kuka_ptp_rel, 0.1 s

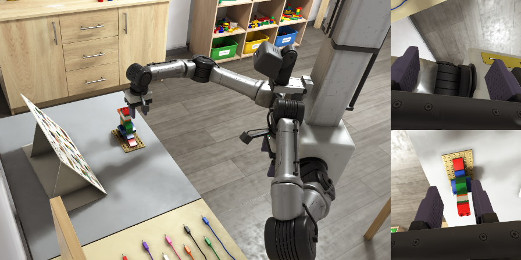R joints 92 33 -79 77 88 -102 -76, 620 -209 229, 0 0 -100, 86 50 0, 41. L joints 128 54 -64 136 149 -108 98, 200 222 427, 1 1 -100, 1 -100 -1, 94. Torso joints 201. Base. Camera 526 1004 1182, -9 -76 -64, -99 2 11

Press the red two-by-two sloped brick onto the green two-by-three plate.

END
